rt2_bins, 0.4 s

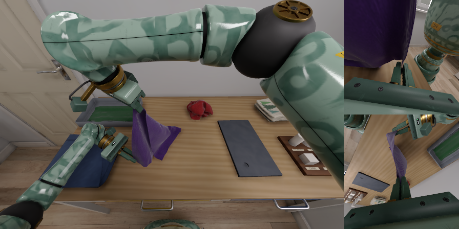R 424 109 342, 30 -20 -93, 56 83 0, 2. L 365 161 98, -36 -84 -40, -92 40 0, 7. Base. Head 0 46. Camera 146 0 598, 70 0 -72, 0 -100 0

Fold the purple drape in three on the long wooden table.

0 128 128 128 128 128 128 250 128 128 128 128 128 128 251 128 128 128 128 128
